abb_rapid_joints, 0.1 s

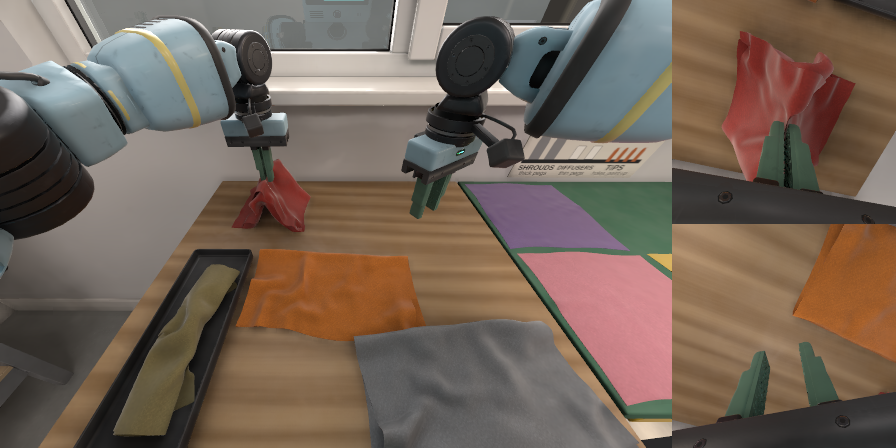R joints 149 31 -99 89 109 -92 23, 562 -153 905, 0 1 -100, -56 83 1, 30. L joints 142 9 -102 41 107 -96 33, 692 149 890, 0 1 -100, -4 100 1, 3. Torso joints 242. Base. Head 0 42. Camera 247 0 1148, 74 0 -67, 0 -100 0
T_ROB_R: MoveAbsJ [148.9,31.0,-98.7,89.3,108.9,-92.5,23.0], vmax, fine, tool0;
T_ROB_R: g_MoveTo 29.9;
T_ROB_L: MoveAbsJ [142.2,9.4,-102.0,40.7,106.6,-95.7,32.6], vmax, fine, tool0;
T_ROB_L: g_MoveTo 3.2;
Set_torso [242.0];
Set_base [0.0,0.0,0.0];
Set_head [-0.1,42.0];

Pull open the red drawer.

T_ROB_L: MoveAbsJ [142.5,9.4,-101.9,40.6,106.6,-96.0,32.6], vmax, fine, tool0;
T_ROB_L: g_MoveTo 0.0;
